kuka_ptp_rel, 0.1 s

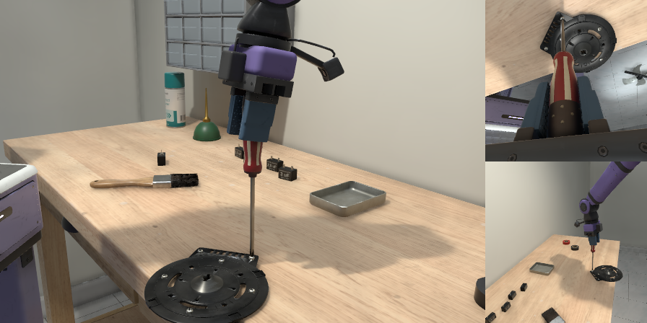R joints -23 31 -8 105 0 54 -17, 770 83 198, -15 -11 -98, 54 -84 1, 27. Camera 836 -494 331, -12 95 -29, 99 13 1

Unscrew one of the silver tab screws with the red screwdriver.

PTP_REL {A1 0.54, A2 -0.32, A3 1.38, A4 0.54, A5 -3.18, A6 -1.22, A7 -8.60}
GRIP(17.6)
